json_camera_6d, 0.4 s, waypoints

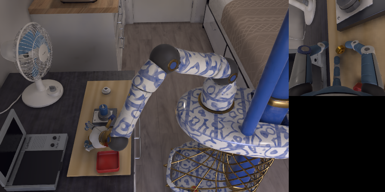R -231 170 1092, -55 6 83, 43 88 22, 50, tips 0 -33 147, 29 17 147, -29 16 147. Base. Camera 911, -1 -73 -69
{"arm": {"position": [-0.231, 0.170, 1.092], "rotation": [0.718, -0.480, 0.504, 0.428, 0.876, 0.223], "gripper": 0.050, "thumb": [0.000, -0.033, 0.147], "index": [0.029, 0.017, 0.147], "middle": [-0.029, 0.016, 0.147]}, "base": [0.000, 0.000, 0.000]}

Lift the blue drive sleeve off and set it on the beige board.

{"arm": {"position": [-0.229, 0.168, 1.089], "rotation": [0.715, -0.483, 0.505, 0.646, 0.733, -0.214], "gripper": 0.051, "thumb": [0.000, -0.034, 0.147], "index": [0.029, 0.017, 0.147], "middle": [-0.029, 0.017, 0.147]}, "base": [0.000, 0.000, 0.000]}
